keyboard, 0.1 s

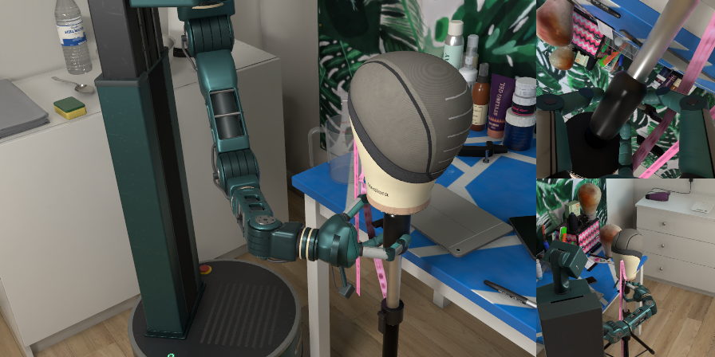R 193 699 973, 92 4 39, -39 0 92, 59, tips 0 -42 147, 30 18 145, -31 18 146. Camera 833, -3 51 86, 100 6 0

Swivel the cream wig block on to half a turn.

> z12 thumb 0 -1 1 index 3 2 1 middle -3 1 0
